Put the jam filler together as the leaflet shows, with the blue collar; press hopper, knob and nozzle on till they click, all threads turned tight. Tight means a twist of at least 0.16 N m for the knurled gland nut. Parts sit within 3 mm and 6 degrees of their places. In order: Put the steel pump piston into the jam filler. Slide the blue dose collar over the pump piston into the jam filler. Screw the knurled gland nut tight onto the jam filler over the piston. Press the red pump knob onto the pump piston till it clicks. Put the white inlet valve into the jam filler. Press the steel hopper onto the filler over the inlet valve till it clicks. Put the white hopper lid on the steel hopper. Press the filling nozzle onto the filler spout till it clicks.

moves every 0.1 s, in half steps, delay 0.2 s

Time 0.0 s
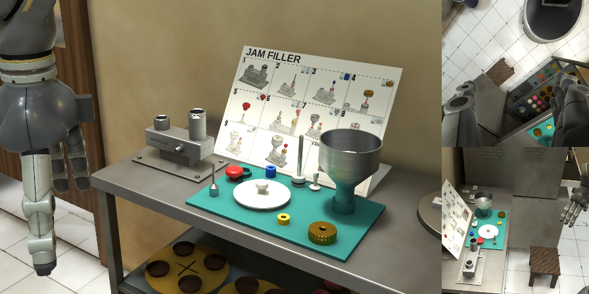C524 R448584385500600500481500598153t500408676i530590678m500590678r470590678e364490431

hold
B505500504
B517500513
B532501525
R507502504 B544501534
B550502538
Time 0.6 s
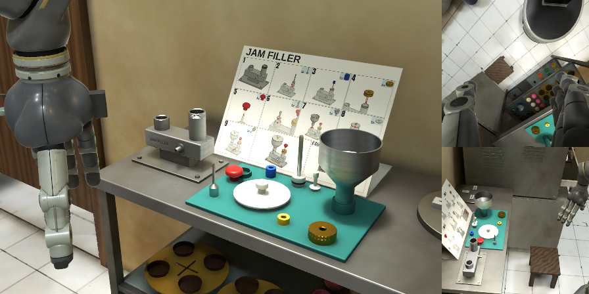C524 R457584391500600500477500597153t500408676i530590678m500590678r470590678e372490434

B550502539
B543501532
B531501523
B516500513
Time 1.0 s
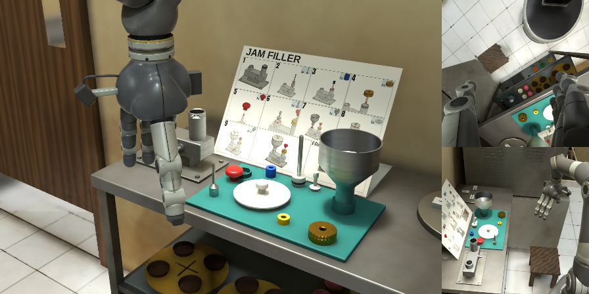C524 R484584413500600500466500594153t500408676i530590678m500590678r470590678e394490445

R494498497
hold
hold
hold
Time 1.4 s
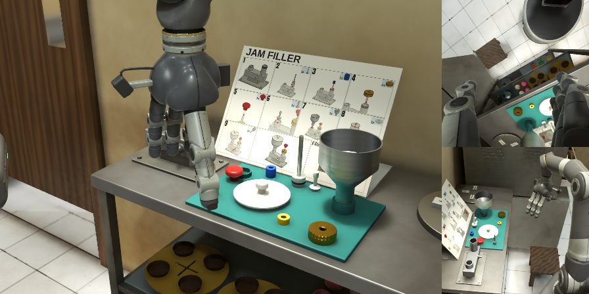C524 R488584416500600500464500593153t500408676i530590678m500590678r470590678e398490448

hold
hold
Ri500501500r500501500
Ri500508497r500508497
